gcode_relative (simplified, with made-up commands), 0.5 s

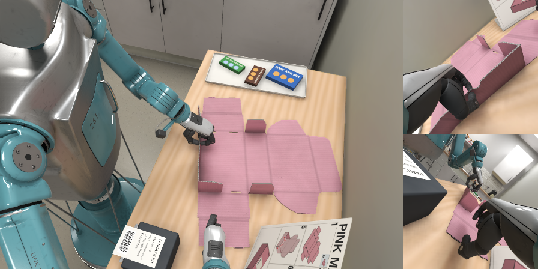R 445 -275 37, 4 36 -93, 10 93 36, 28, tips 16 17 106, 16 77 108, 6 44 75. L 416 19 57, 1 0 -100, -100 6 -1, 0, tips 18 -36 105, 20 -50 106, 6 -45 62. Base. Camera 419 -512 848, 0 58 -81, 100 0 0

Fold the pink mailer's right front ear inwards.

T1 G91 G1 X0.2 Y-0.1 Z-0.3 A2.1 B-0.5 C-0.1 S28.3
T2 G91 G1 X0.0 Y0.0 Z0.0 A0.0 B0.0 C0.0 S0.2
